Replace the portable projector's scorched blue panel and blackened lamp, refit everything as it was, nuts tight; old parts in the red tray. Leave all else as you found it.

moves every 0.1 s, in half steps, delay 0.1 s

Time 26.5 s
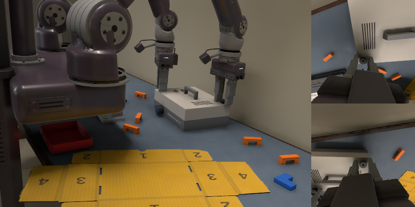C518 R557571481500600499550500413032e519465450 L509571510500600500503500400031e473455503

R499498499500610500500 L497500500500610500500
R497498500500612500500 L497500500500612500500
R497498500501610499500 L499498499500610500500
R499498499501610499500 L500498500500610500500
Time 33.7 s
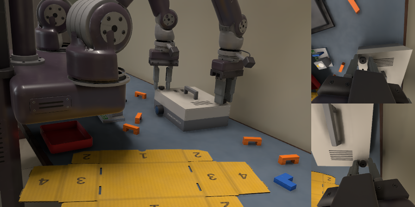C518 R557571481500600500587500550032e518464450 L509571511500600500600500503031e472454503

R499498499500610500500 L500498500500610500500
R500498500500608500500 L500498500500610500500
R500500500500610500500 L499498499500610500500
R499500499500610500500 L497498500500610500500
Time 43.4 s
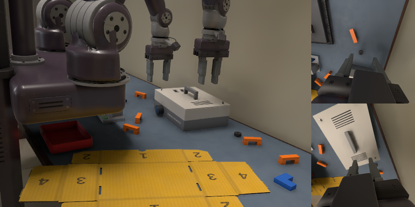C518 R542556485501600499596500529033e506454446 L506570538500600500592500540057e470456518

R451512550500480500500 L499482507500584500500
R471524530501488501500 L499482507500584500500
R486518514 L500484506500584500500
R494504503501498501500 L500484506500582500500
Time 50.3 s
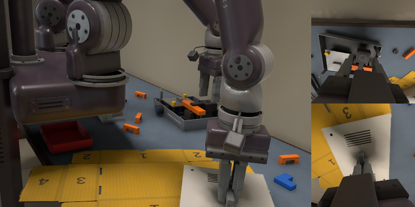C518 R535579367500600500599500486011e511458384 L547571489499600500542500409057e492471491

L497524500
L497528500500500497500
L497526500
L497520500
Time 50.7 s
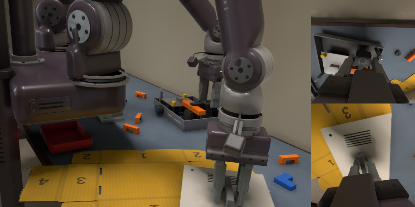C518 R535580367499600500599501486028e512458384 L547576489500600500542500409057e493474491

L497510500
hold
hold
hold
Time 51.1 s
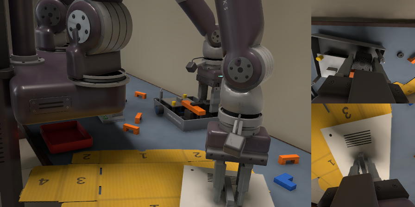C518 R535579367499600500599501486028e512458384 L546579489500600500542500409057e494476491

L499498501
hold
L499498501
R496498501
L497498503
hold
L499498501
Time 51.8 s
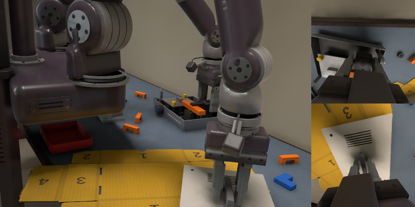C518 R535580367499600500599501486028e511458384 L546579489500600500542500409057e494476491

hold
L499498501500500500460
L497498500500500500460
L497498500500500500460
L497498500500500500490
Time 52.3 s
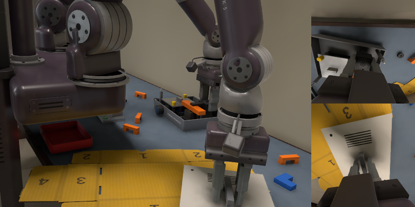C518 R535580367499600500599501486028e511458384 L546579489500600500542500409043e494476491

R499484501 L497492500500500500490
R497462503 L497484500500500500490
R496444521500498497500 L494468506
R497438552501492499500 L489452517
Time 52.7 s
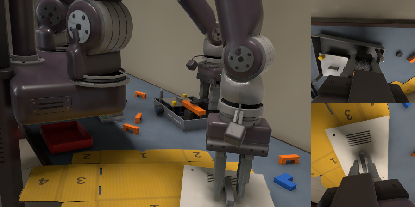C518 R535574368500600499599500486028e509455386 L546577489500600500542500409043e493475491

R499444579500488500500 L478446540
R496462596501486501500 L462458566
R496474605501486501500 L451474586
R496482608501486501500 L447492596
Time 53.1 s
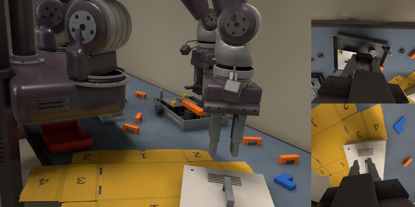C518 R535564385500600499600500495028e502447398 L541568500500600500542499409043e488466496

R496488610503486500500 L444506599
R498492609503484500500 L445514597
R498496609503484500500 L444520596
R498498612503484500500 L445526597
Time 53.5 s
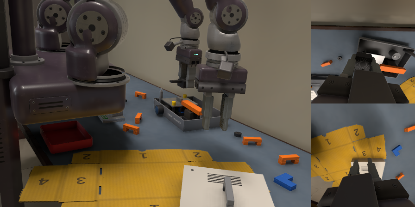C518 R535562408500600498600500506028e499444409 L529569521500600499542499409043e482462507

R496500610503486500500 L447532596
R496502610503486500500 L447536593
R496506610503484500500 L448542589
R496508610503484500500 L452546584
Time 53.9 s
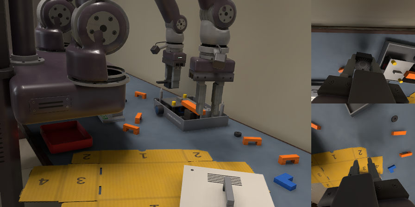C518 R535562432500600498599500517028e500445420 L518577541500600499542499409043e479465519

R496508608504486501500 L462546569
R498510609504484501500 L473544549
R498512609503484500500 L484538526
R498514606503486500500 L493530510
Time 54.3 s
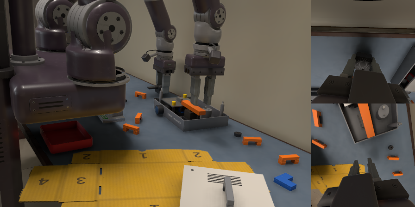C518 R535564456500600498596501529028e503448432 L511587554500600499542499409043e478472530

R496518602503486500500 L497518500
R498520598503486500500
R499524582503488500500
R498530557503492500500
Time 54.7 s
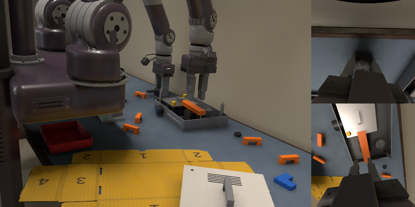C518 R534568477500600498592500538028e505455446 L511589555500600500542500409043e478474532

R498524531
R499512513
hold
hold
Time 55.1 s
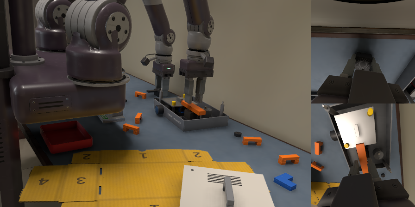C518 R534573483500600499592500540028e506460452 L511589555500600500542500409043e478474532

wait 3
R500498497
R501498496
hold
hold
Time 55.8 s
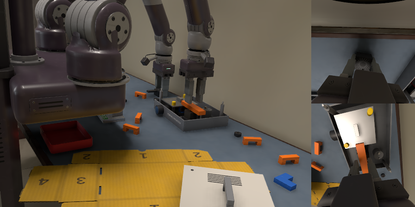C518 R535573483500600499592500540028e506460451 L511589555500600500542500409043e478474532

hold
R500500500500500500511 L499504499500502500515
hold
R499498499
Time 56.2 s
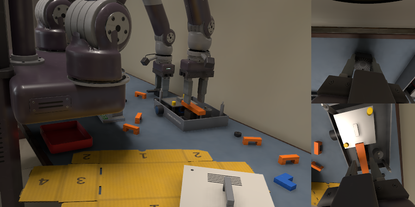C518 R535573483500600499592500540039e506460451 L511590555500600500541500409057e478474532

hold
R499500499
R499506501501500501500
R499514501 L499498499
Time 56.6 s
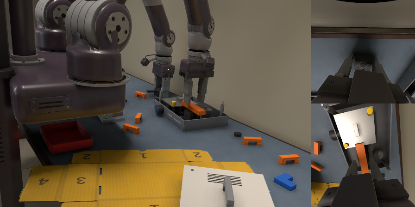C518 R535573483500600499592500540039e506460451 L511590555500600500541500409058e479475532

R499520499
R499520499
R499516499
R499510499
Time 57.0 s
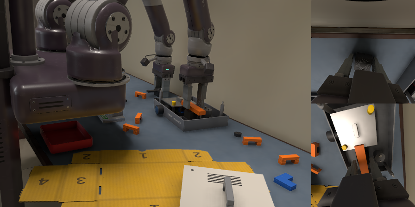C518 R535577483499600500592501540039e508462453 L511590555500600500541500409058e478475532

hold
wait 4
L500498497
hold
L499498496
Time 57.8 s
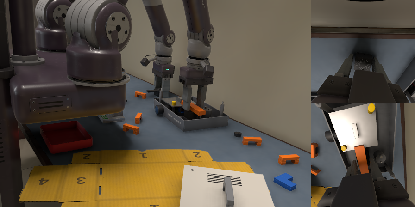C518 R534578483500600500592501540039e508463454 L511590555500600500541500409058e479475532

hold
hold
R499498499500500500461
hold
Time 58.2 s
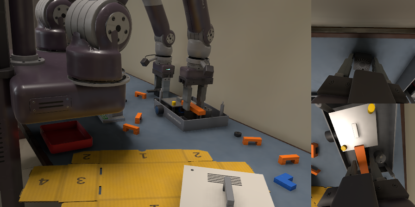C518 R534578483500600500592500540039e508463454 L511590554500600500541500409058e479475532

hold
hold
L500494500
R499492499 L500476500
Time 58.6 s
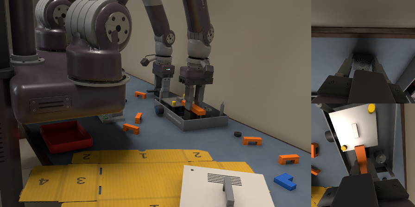C518 R534578483500600500592501540023e508463454 L511590554500600500541500409058e479475532

R500482497 L500454494501504499500
R503468489 L508440474501524499500
R508460474 L520436453500550500500
R517466447 L530444437500568503500
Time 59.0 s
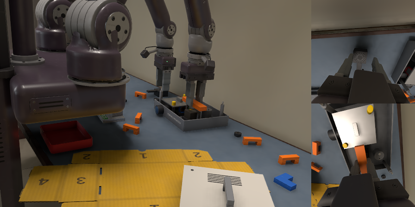C518 R535574482500600500592500540023e507461452 L512580551501600500529500404058e476468528

R525478422 L535458429500578503500
R529496409 L535470426500584500500
R531512407 L534476427499584499500
R531526410 L534482427500582500500
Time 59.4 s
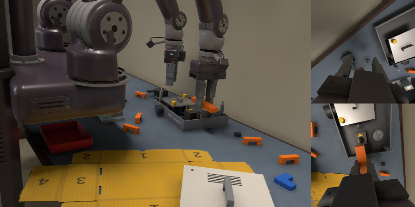C518 R541571465499600501592501540023e509456442 L520572536500600501470501404058e477462518

R528540416 L534488427500582500500
R523554430 L534494427499580501500
R516562449500498497500 L531500433499576501500
R509556473 L525514451499556499500
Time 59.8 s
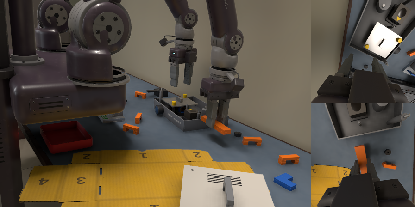C518 R546580449499600500591501540023e517460435 L527570521500600501421500439058e480461509

R501546490 L512522470499534499500
R497532500 L504516487500516500500
R497520500
R497510500
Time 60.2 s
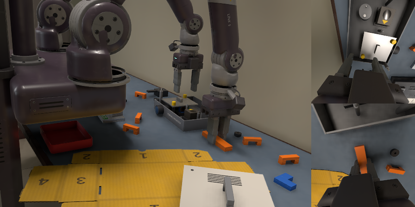C518 R547590447500600500591500541023e523467435 L530573515499600501409500459058e484464505

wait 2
R499506499
R499506499500500500500
hold
R497506500500500500527 L499498499500500500468
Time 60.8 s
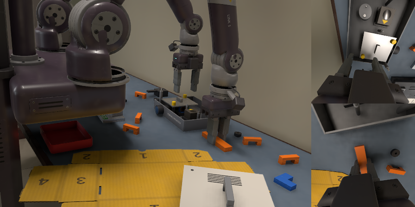C518 R547590447500600500591500541023e523467436 L530573515500600501409500459058e484464505

hold
R500504500
hold
R500492503 L500502500
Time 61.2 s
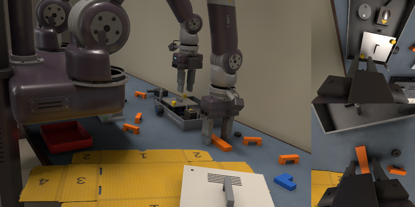C518 R547590447499600500591501541050e523468436 L530573515500600500409500459026e484464505

R500474506503500500500 L501506499499500499500
R492454520507500504500 L501512499
R481444543516500507500 L497518500
R473446566523500511500 L497520500
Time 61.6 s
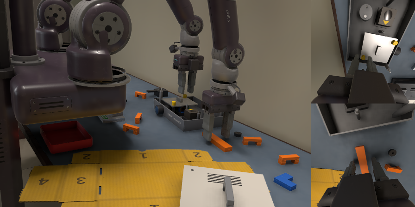C518 R546585449499600502591500541050e520464435 L531575515500600500409500459026e484466506

R469454581527500512500 L500518500
R469462587529500514500 L500512500
R468470588530500515500 L497504500
R468478585530500515500
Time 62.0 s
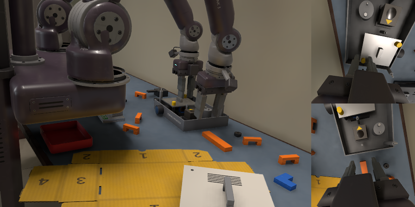C518 R541575465491598520591500541050e514459436 L531579515500600500409500459026e486468506

R470488583530500515500
R476500566526500511500
R484516543516500507500
R491518521509500503500
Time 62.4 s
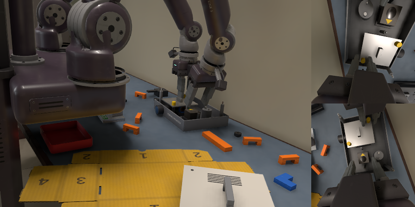C518 R535573482482591538591501541050e513462439 L530579515500600500409500459026e486468506

hold
hold
hold
hold
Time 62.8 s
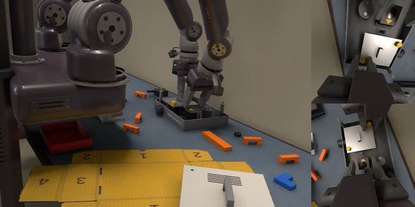C518 R534576484481589542591501541050e514465440 L530579515500600500409500459026e486468506

R499506501501500501500 L500498500500500500474
R496514501
R496524501
R497528500
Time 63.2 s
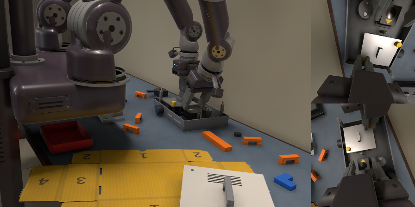C518 R534577485480588542591501541050e515467440 L530579515500600500409500459012e486468506

R500524500
R499518499
R499510499
hold
